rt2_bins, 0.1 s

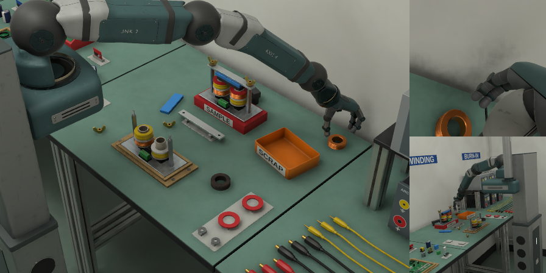R 754 -277 53, 0 0 -100, 92 -39 0, 59, tips 16 10 124, 23 84 125, 7 84 125. Base. Camera -419 -1095 1136, 50 60 -62, 76 -65 -1

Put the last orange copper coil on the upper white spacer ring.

0 128 128 128 128 128 128 97 128 128 128 128 128 128 128 128 128 128 128 128
